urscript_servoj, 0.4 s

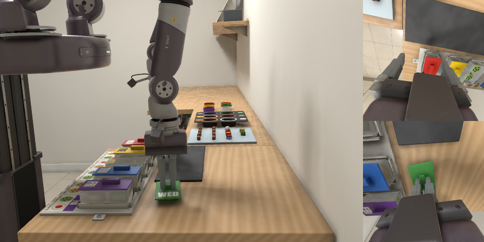R joints -12 59 33 99 0 -11 -85, 330 -130 31, 0 0 -100, 99 13 0, 13. L joints 12 45 32 125 -1 -22 -11, 267 231 111, 1 0 -100, 0 -100 0, 94. Torso joints 922. Base. Camera 448 -948 330, -9 98 -18, 100 9 -4
servoj([-0.2150, 1.0248, 0.5807, 1.7307, 0.0029, -0.1935, -1.4860]) # right
rq_move(220) # right
servoj([0.2071, 0.7897, 0.5531, 2.1790, -0.0097, -0.3908, -0.1976]) # left
rq_move(0) # left
set_torso([0.922])
set_base([0.000, 0.000, 0.0000])

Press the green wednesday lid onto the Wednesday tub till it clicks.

servoj([-0.2948, 0.7954, 0.5908, 1.9247, 0.0107, -0.1696, -1.1810]) # right
rq_move(233) # right
servoj([0.2083, 0.7893, 0.5534, 2.1796, -0.0106, -0.3915, -0.1980]) # left
